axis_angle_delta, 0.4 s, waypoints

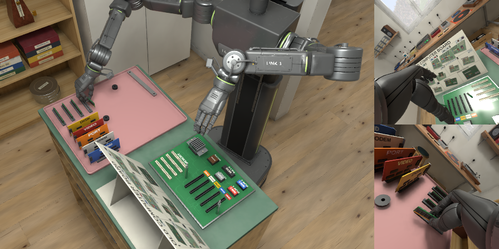R 535 -453 55, 0 0 -100, 97 -26 0, 4, tips 12 29 104, 20 44 106, 5 46 105, -8 35 51, -18 34 46. L 514 111 330, 0 0 -100, -100 0 0, 81, tips 13 10 103, 18 -89 104, 3 -90 105, -11 -90 102, -24 -88 86. Base. Camera 1150 473 1202, -52 -35 -78, -61 79 4

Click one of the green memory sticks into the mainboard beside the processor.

right position: -3.4 16.4 0.6; rotation: 0.29 0.96 -0.04 2.2; gripper: 0.0; thumb: 0.2 0.6 -0.1; index: -0.1 -0.2 -0.1; middle: 0.0 -0.2 -0.2; ring: 0.0 0.0 0.0; little: 0.0 0.0 0.0
left position: 0.0 0.0 0.0; rotation: -0.98 -0.21 -0.07 0.1
base: 0.0 0.0 0.0
